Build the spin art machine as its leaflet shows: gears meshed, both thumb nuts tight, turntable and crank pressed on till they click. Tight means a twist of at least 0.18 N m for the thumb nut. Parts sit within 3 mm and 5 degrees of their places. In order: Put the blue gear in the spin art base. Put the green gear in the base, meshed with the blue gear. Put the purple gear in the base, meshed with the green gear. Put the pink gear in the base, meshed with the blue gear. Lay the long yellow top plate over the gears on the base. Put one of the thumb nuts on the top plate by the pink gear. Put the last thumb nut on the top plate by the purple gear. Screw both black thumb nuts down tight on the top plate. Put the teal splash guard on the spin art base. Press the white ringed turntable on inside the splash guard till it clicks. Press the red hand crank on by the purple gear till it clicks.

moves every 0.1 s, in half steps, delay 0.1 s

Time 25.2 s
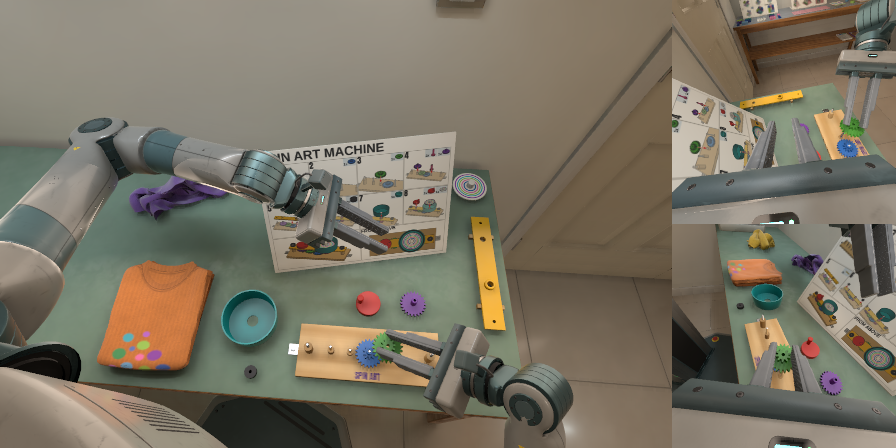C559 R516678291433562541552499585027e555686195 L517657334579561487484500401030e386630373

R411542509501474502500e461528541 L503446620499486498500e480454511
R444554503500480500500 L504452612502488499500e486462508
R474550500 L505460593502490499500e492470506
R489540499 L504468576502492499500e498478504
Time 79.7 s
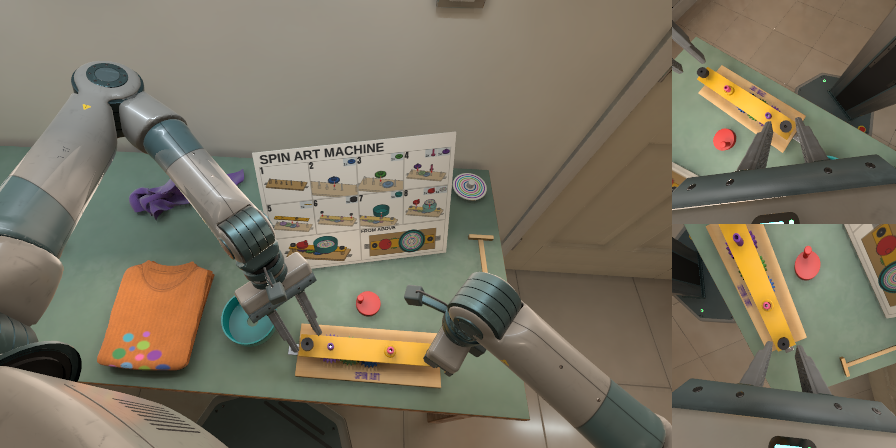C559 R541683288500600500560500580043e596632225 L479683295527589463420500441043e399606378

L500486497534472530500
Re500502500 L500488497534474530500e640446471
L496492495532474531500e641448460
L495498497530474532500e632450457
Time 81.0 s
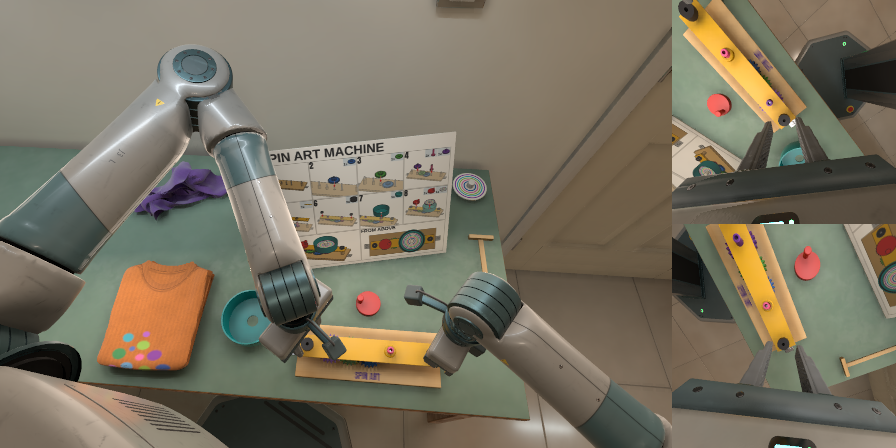C559 R541683288500600500560500580043e596632226 L478683294500600500440500420043e442593367

R496534498499500498500 L496536501
R496542498 L496544501
R496540498 L496542498
R497534500 L497536500
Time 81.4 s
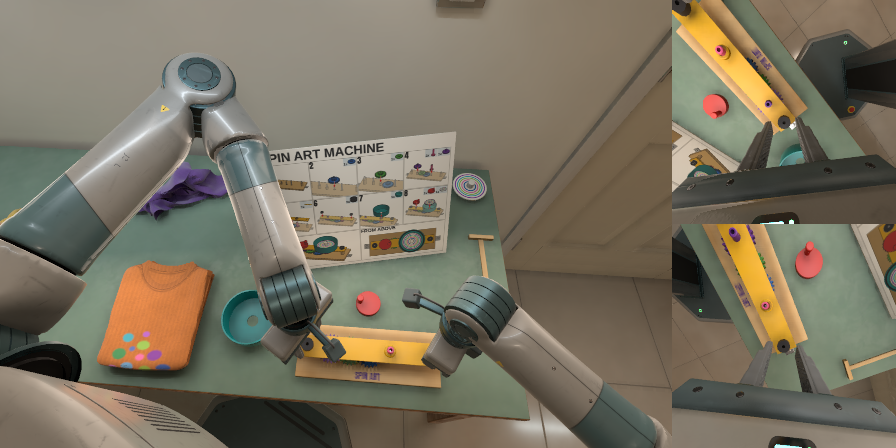C559 R541688288500600500560500580043e595634225 L478688294500600500440500420043e442597367

R497520500 L499522498500500500500
L497510500
hold
R497498500500500500460 L497500500500500500460
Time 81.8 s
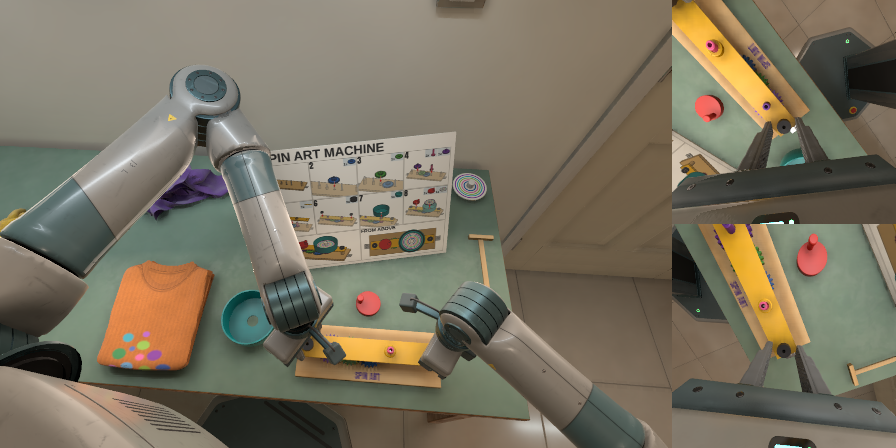C559 R541693288500600500560500580043e595636224 L478693294500600500440500420043e442601367

R497498500500500500460 L497498500500500500460
R497498500500500500466 L497498500500500500473
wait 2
R499500498 L497500500
hold
L499502498
hold
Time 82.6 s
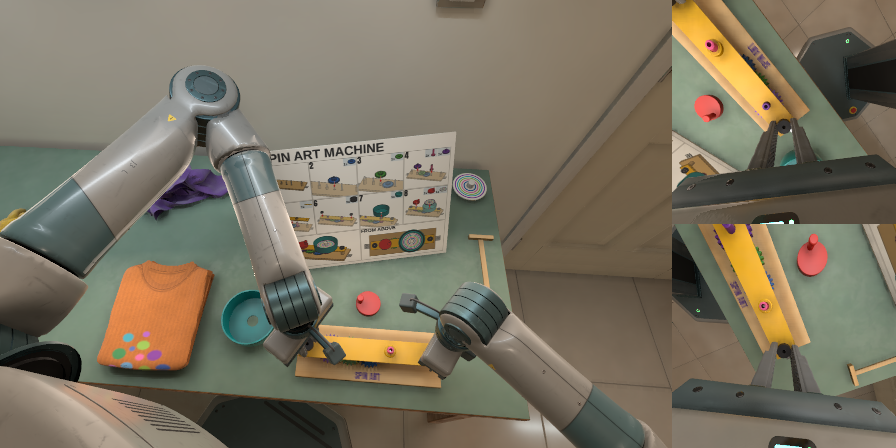C559 R541693288500600500560500580025e595636224 L478693294500600500440500420025e442602367

hold
R497502500500538500500 L497502500500544500500e506482498
R497502500500574500500 L497502500500590500500
R497502500500606500500e493520501 L497502500500628500500
R497502500500616500500e500500500 L497502500500640500500
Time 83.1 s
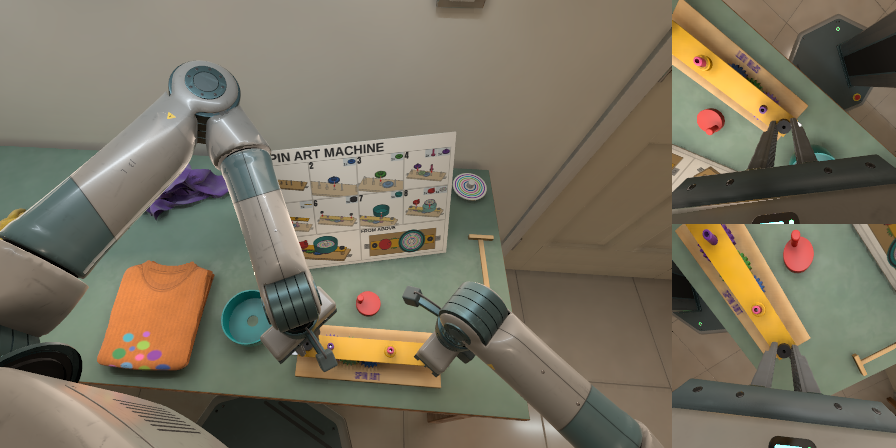C559 R541693288500600500576500565025e594638224 L478693294500600500421500439025e443599367

R497502500500620500500 L497502500500644500500
R497502500500620500500e499502498 L497502500500646500500e522448485
R497500500500622500500 L496502498500646500500
R497500500500622500500e501496502 L496502498500648500500
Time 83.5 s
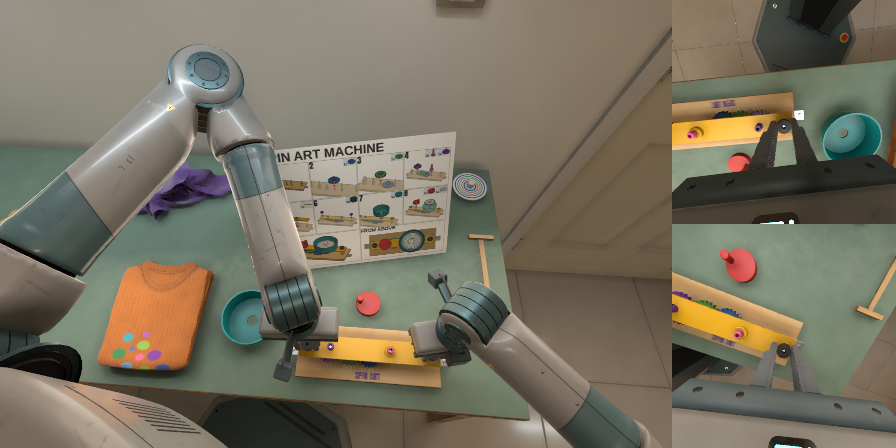C559 R541693288500600500600500504025e594638224 L478693294500600500401500515025e446592365

R497500500500622500500 L496502498500646500500
R497500500502620499500 L496500498500646500500e522448480
R497500500502620499500e499506498 L496500498500646500500
R497500500502620499500e503494500 L496500498500646500500
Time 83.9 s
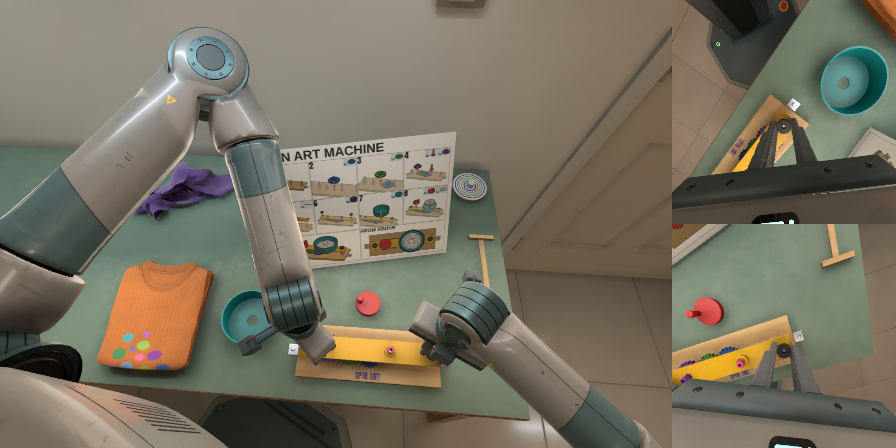C559 R541693288500600500581500441025e594639224 L479693294500600500443500582025e450583362

R497500500500622500500 L494500499500648500500
R497500500500622500500 L494500499500646500500e525448470
R497500500500622500500e500500500 L494500499500646500500
R497500500500620500500e503494500 L496500501500646500500
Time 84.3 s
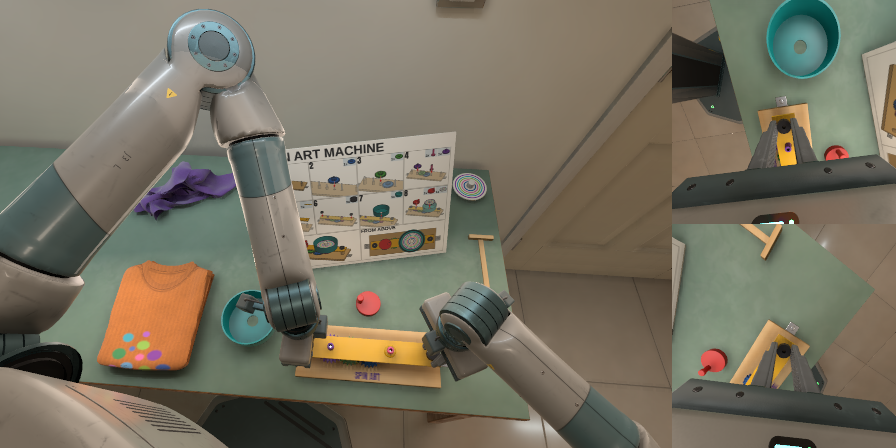C559 R541693288500600500525500403025e594639224 L479693294500600500521500598025e454575358

R497500500500620500500 L496500501501646502500
R497500500500614500500 L496500501501638502500
R497500500500582500500 L496500501501600502500
R497500500502546499500 L496500501500556500500
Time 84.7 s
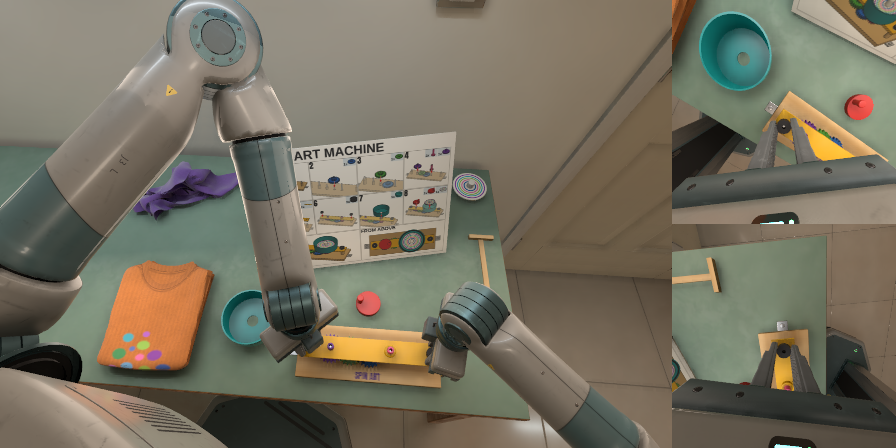C559 R541693288500600500468500405025e594639224 L479693294500600500579500561025e458567352

hold
hold
L496500501501502502500
hold
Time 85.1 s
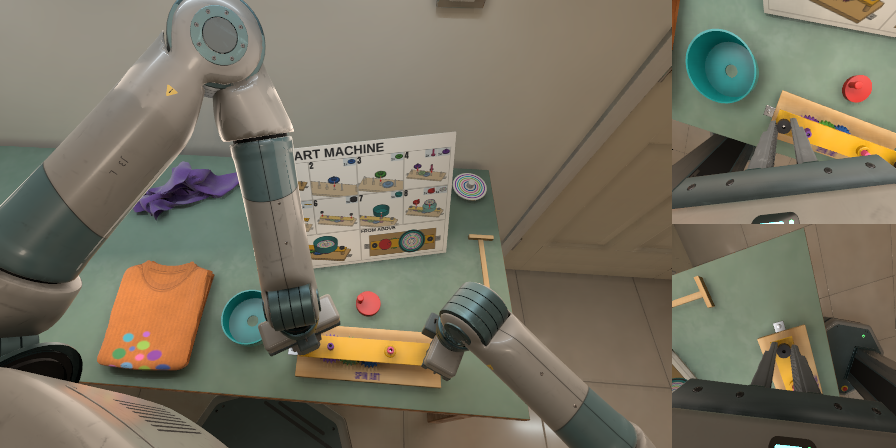C559 R541693288500600500449500414025e593640224 L478693294500600500592500540025e460564350

hold
hold
R497500500500500500515 L496500501500500500514
R497500500500500500510 L496500501500500500510
hold
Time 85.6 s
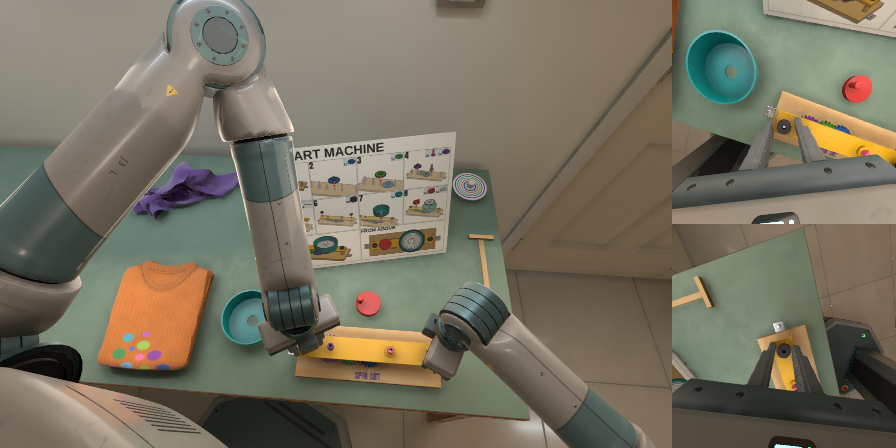C559 R541693288500600500449500414038e593640224 L478693294500600500592500539039e460564350

hold
R497498500502492499500 L499498498501492502500
R497496500502478499500 L499498498500480500500
R498496501500450500500 L499498498500450500500e493514511
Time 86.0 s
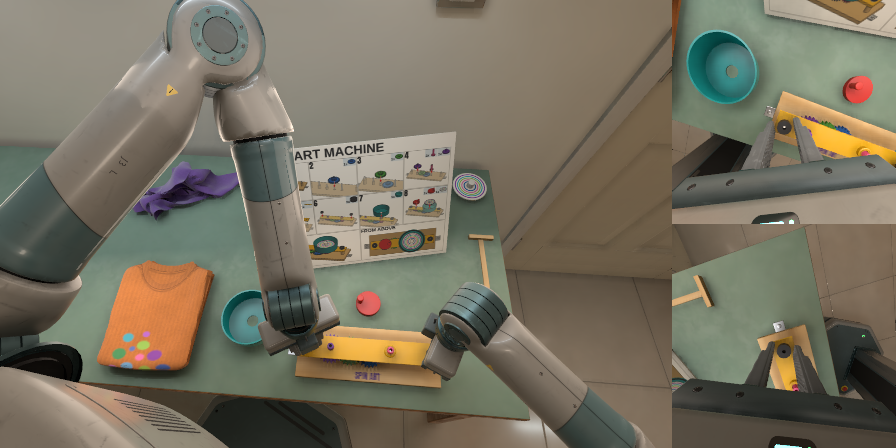C559 R541693288500600500451500413035e593641224 L478693294500600500591500541035e460564350

R500496500500416500500 L497498500500414500500
R500498500499388498500 L497500500500384500500
R499498498500372500500e512470506 L497500500500368500500e475550535
R497498500500366500500 L497500500502362499500
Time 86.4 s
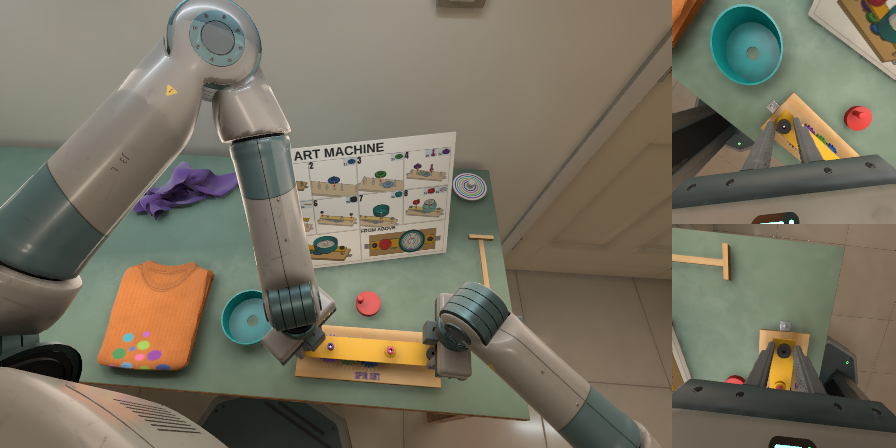C559 R541693288500600500486500401035e594638224 L478693294500600500569500572035e458568353

R497498500500364500500 L497498500502360499500
R496498498500364500500 L499498498500358500500e474550531
R497496500500364500500 L497498500500358500500
R497498500500364500500 L499500498500358500500
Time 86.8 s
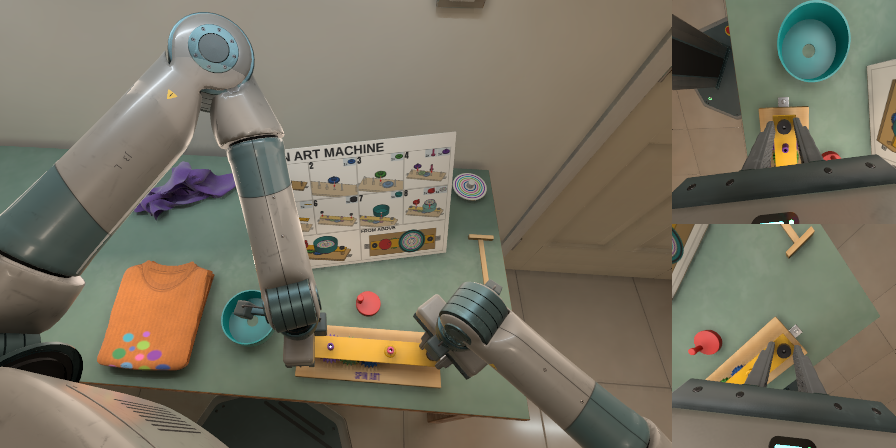C559 R541693288500600500565500424035e596634225 L478693294500600500489500599035e453576358

R497498500500364500500 L497500500500360500500e474548525
R499498498500364500500e508472504 L497500500500360500500
R499498498500364500500 L497498500502360499500
R499496498500364500500 L497500500502358499500
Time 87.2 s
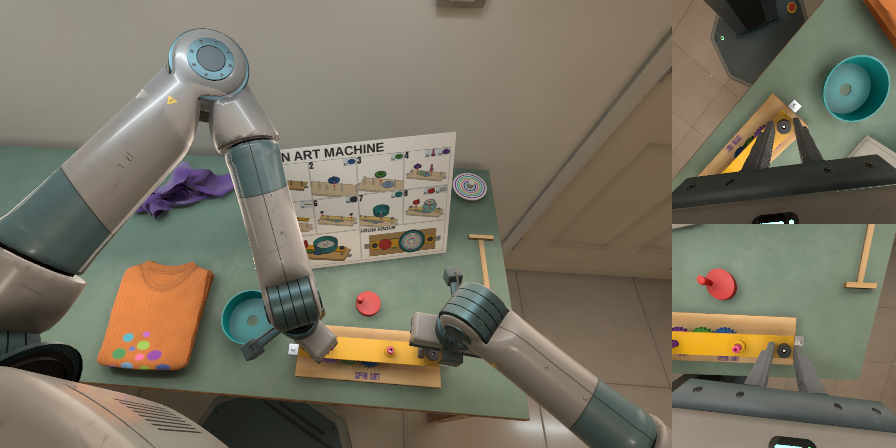C559 R541693288500600500600500490035e597630225 L478693294500600500421500562035e450584362

R497498500500364500500 L499500498502358499500e480550516
R497498500500364500500 L499500498500358500500
R497498500500364500500 L499498498500358500500
R499498498500364500500e505472506 L497498500500360500500e477548513
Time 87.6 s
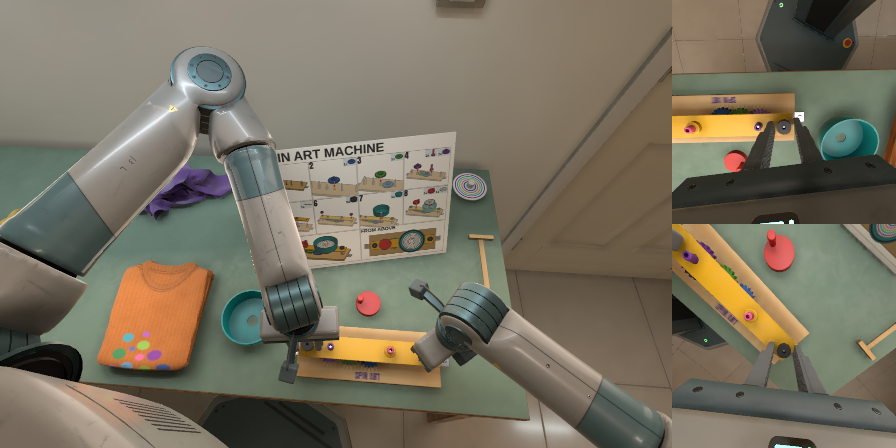C559 R541693288500600500584500554035e598626226 L478693294500600500400500497035e447592365

R497498500500364500500 L497500500502360499500
R497498500499364498500 L497500500502360499500e481548508
R497498500499364498500 L497500500502358499500
R497498500499364498500 L499498498502358499500e482546506
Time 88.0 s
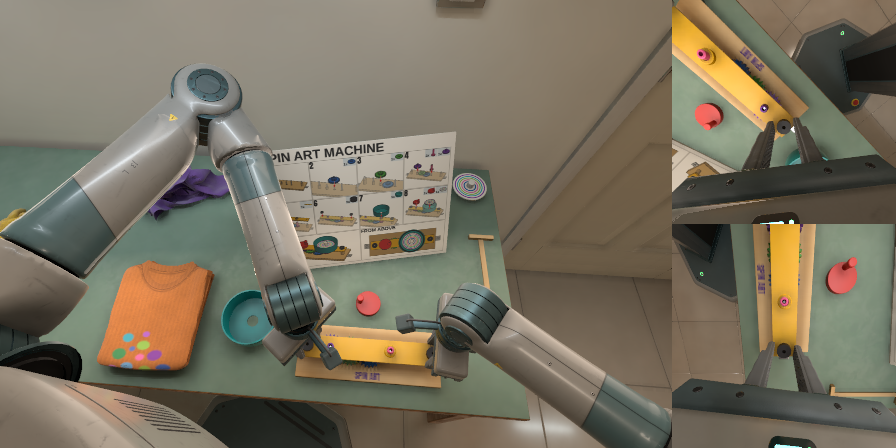C559 R541693288500600500514500599035e599622227 L478693294499600500439500420035e443600367

R499498498500364500500 L497500500502358499500
R497498500500364500500 L500498500502360499500
R499498498500364500500 L497498500502360499500e481550502
R497496500499364498500 L497498500502360499500
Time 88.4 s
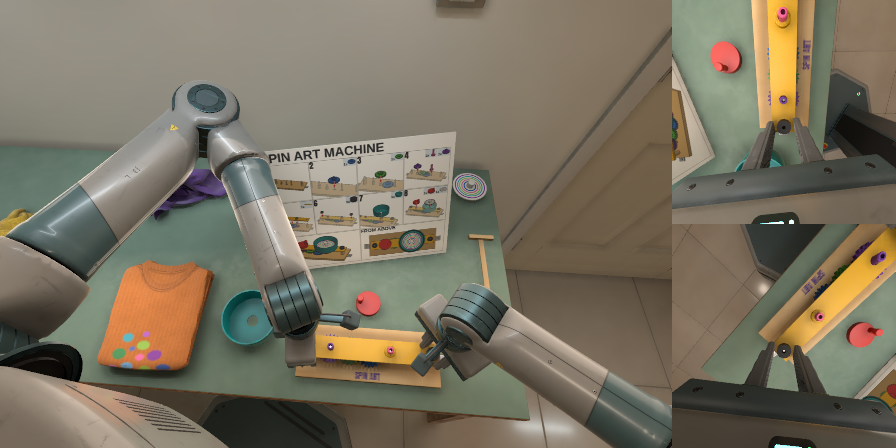C559 R541693288500600500442500581035e599619227 L478693294499600500514500401035e440609367

R497498500499364498500 L497500500502358499500e481546502
R497498500499364498500 L499500498500358500500
R500498500500364500500e502474509 L497500500500358500500e480544501
R499498498500364500500 L499498498500358500500
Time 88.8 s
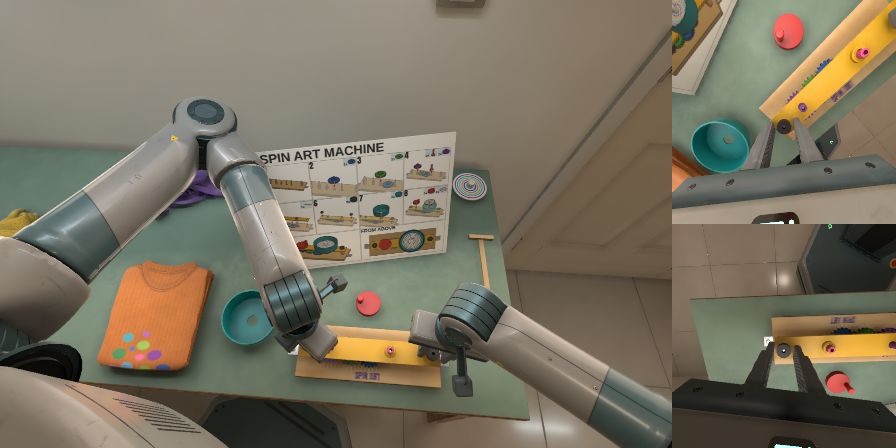C559 R541693288500600500404500527035e600616228 L478693294500600500574500433035e438616367

R499498498500364500500 L497500500502360499500
R497498500499386498500 L499498498502382499500
R497496500499426498500 L497500500502424499500
R497498500
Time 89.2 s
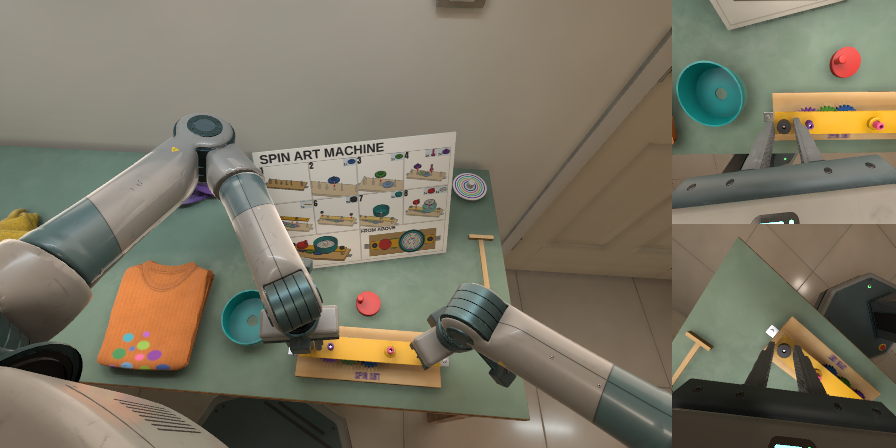C559 R541693288500600500414500449035e600612229 L478693294500600500599500510035e435625367

hold
R497498500500498500465 L499498498500498500465
hold
R497498500
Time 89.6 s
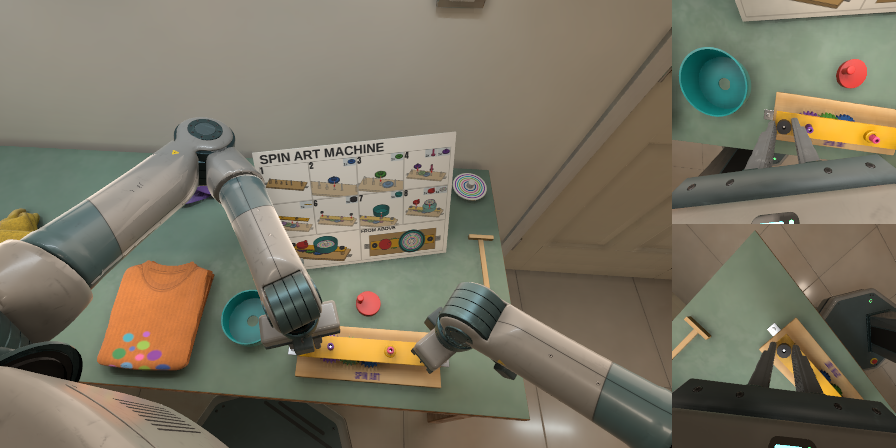C559 R541693288500600500419500442025e600612230 L478693294500600500598500520025e434627366

hold
R497498500500524500500 L497498500500524500500e502484503
R497498500500566500500 L497498500500568500500
R497498500501604502500 L497498500500608500500
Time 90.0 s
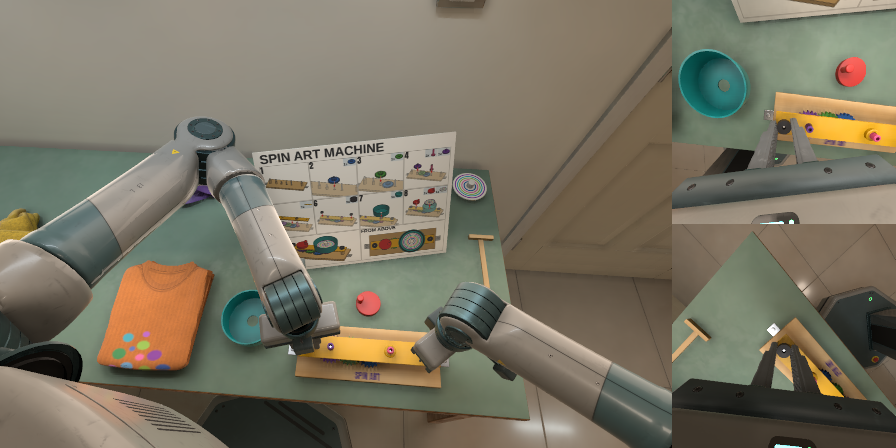C559 R541693288500600500415500447025e600612230 L478693294500600500599500514025e435626366

R497498500501628502500e498516494 L497498500500632500500e512448508
R497498500500636500500 L497498500500640500500
R497498500500638500500 L497498500500644500500
R497498500500638500500 L497498500500644500500e515446503
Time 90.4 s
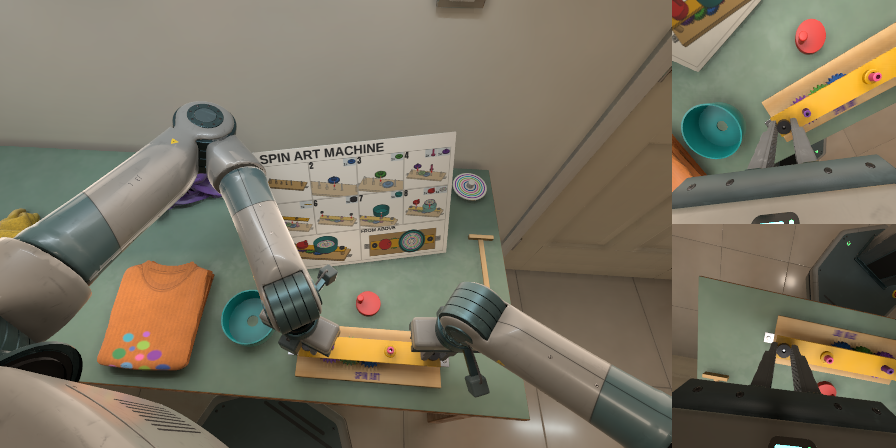C559 R541693288500600500401500513025e600614229 L478693294500600500584500446025e437619367

R497498500503638500500 L497498500500644500500
R497498500503640500500 L497498500500644500500
R497498500502640499500e498518494 L497498500500644500500e517448499
R497498500500640500500 L497498500500644500500
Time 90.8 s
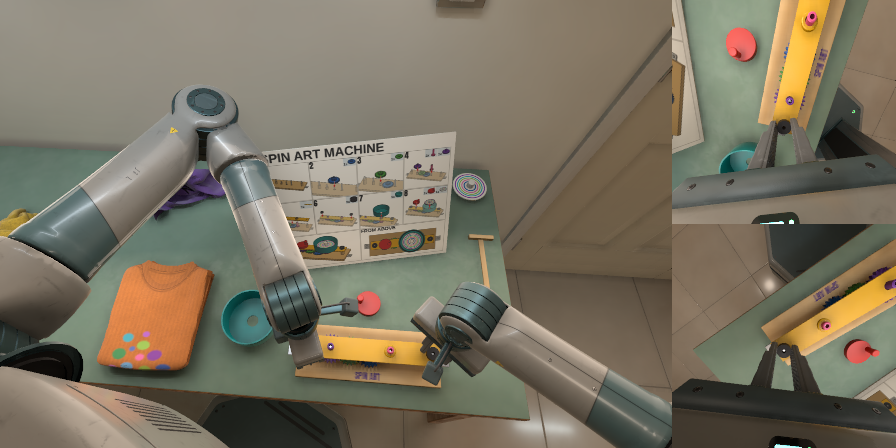C559 R541693288500600500431500572025e599618228 L478693294500600500528500404025e439611368

R497498500502640499500 L497498500500644500500
R497498500502640499500 L497498500500644500500e518448494
R497498500502638499500 L497498500500646500500
R497498500503638500500 L497498500500646500500
